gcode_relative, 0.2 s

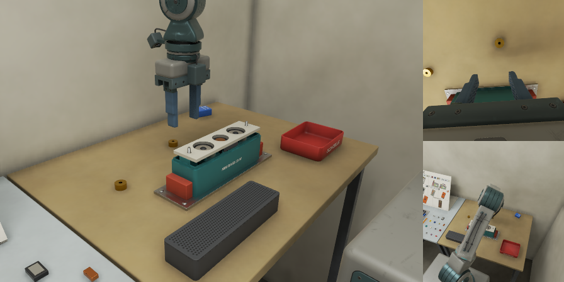R 588 73 889, 1 0 -100, 11 -99 1, 54. Camera 70 514 1138, 64 -65 -41, -70 -71 2

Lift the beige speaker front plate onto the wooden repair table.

G91 G1 X-28.0 Y5.6 Z10.3 A0.0 B-0.2 C-22.6 S57.3
